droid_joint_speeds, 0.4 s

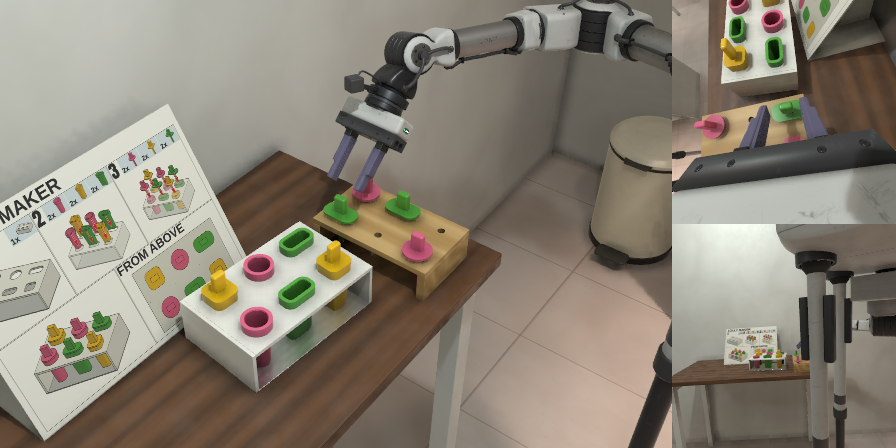R joints 0 82 -86 96 -77 53 -30, 519 535 129, -35 63 -69, 87 49 1, 42. Torso joints 630. Base. Camera -527 980 998, 71 -29 -65, -38 -92 -1

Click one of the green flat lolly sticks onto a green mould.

[-0.06, -0.08, -0.07, -0.07, -0.05, -0.06, -0.06, 0.62, 0.000, 0.000, 0.000, 0.000]
